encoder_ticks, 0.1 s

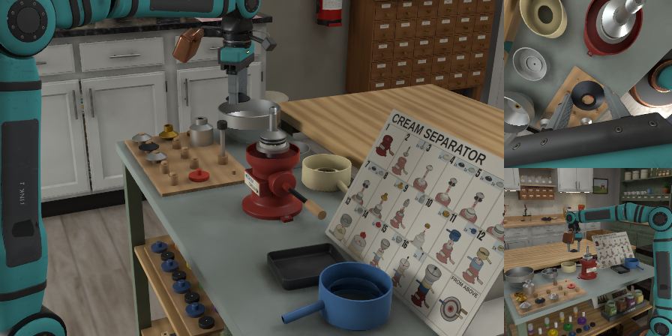R joints -35 3 95 0 82 -114, 575 355 240, 0 1 -100, -53 -85 -1, 57. Base. Camera 255 -1056 646, 22 90 -38, 97 -24 0
1655,2077,3128,2053,2984,755,57,0,0,2048

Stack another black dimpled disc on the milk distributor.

1722,2064,3115,2047,3010,690,47,0,0,2048
